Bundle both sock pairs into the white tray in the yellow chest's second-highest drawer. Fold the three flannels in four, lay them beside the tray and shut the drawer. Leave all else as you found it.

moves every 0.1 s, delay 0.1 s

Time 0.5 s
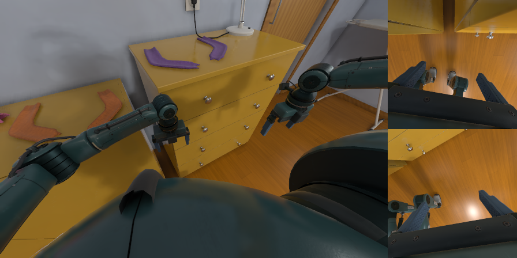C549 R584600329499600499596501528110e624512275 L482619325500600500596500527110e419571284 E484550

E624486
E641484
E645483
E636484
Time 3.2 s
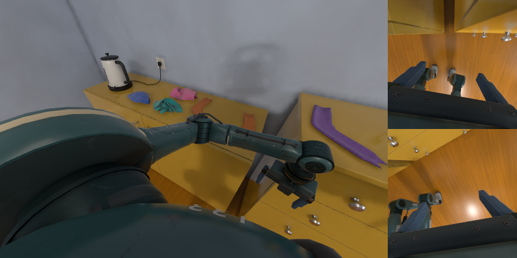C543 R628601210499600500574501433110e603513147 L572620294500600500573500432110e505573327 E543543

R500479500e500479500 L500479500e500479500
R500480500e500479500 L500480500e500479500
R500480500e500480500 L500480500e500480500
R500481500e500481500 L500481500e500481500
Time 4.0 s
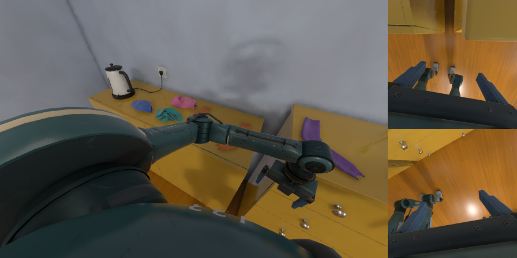C543 R628600210499600500574501433110e603513147 L572620294500600500573500432110e505573327 E543543

R500480500e500480500 L500480500e500480500
R500480500e500480500 L500480500e500480500
R500481500e500481500 L500481500e500481500
R500481500e500481500 L500481500e500481500
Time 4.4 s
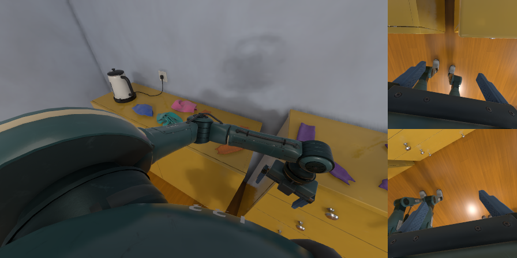C543 R628600210499600500574501433110e603513147 L572620294500600500573500432110e505573327 E543543

R500481500e500481500 L500481500e500481500
R500481500e500481500 L500481500e500481500
R500482500e500482500 L500482500e500481500
R500484500e501482500 L500484500e499482499
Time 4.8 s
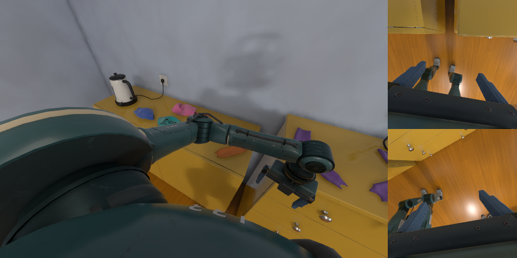C543 R628600210499600500574501433110e603513147 L572620294500600500573500432110e505573327 E543543

R500488500e503484500 L500488500e499483499
R500492500 L500492500
hold
R500499500
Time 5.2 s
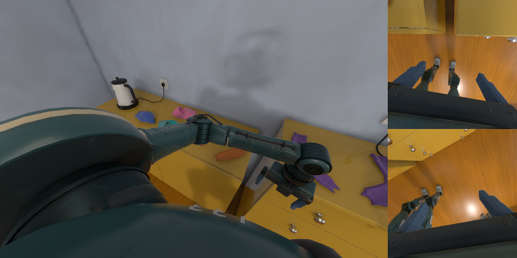C543 R628603210499600500574501433110e603515147 L572622294500600500573500432110e504574327 E543543

hold
hold
R499499502 L498497502500499500500
R496495511 L487488510500494500500
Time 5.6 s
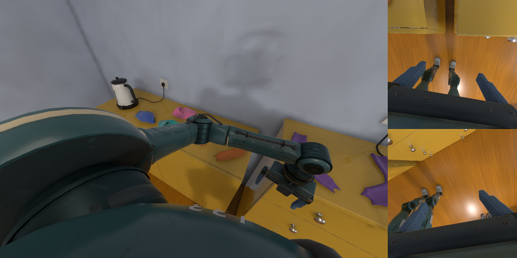C543 R628602209499600500574501433110e603514147 L572621294500600500573500432110e504574327 E543543

R493491521 L476479520500489500500
R491488526 L470474525500487500500e472491521
R490488527 L469473525500486500500e471481524
R491489526 L469473525500486500500e470472526
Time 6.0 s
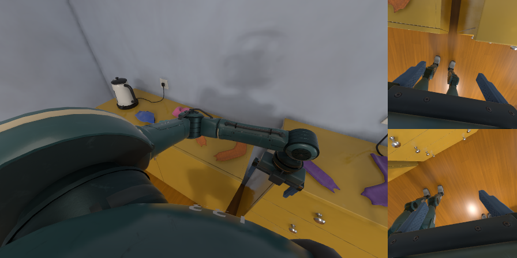C543 R626599217499600500574501433110e607519149 L564614301500600500582500442110e496572333 E543543

R491489526 L469474525500486501500e469471524
R491488528 L469474525499486501500e468476519
R490488528 L469473525499486501500e466474517
R490488527 L469473525500486500500e465475514
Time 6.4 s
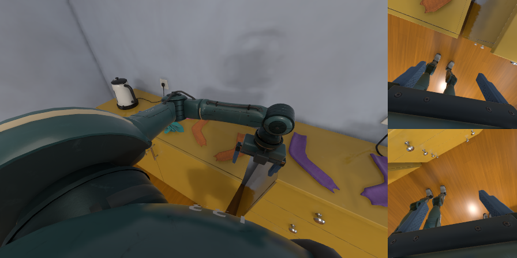C543 R621594229499600499574500433110e611511162 L549602313500600500593500463110e479558345 E543543

R490488526501500499500 L469473524500486500500
R490489526 L469473524500487501500e464479508
R491490525 L471475523500488501500e465477506
R495493516 L482485515500492501500e478484503
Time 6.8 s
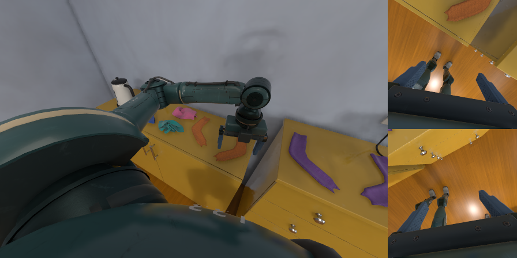C543 R617589240500600500574500432110e612503173 L535590323500600500598500482110e463549348 E543543

L494495505
R501500500 L500499500500499500500
hold
L500500501500500500500
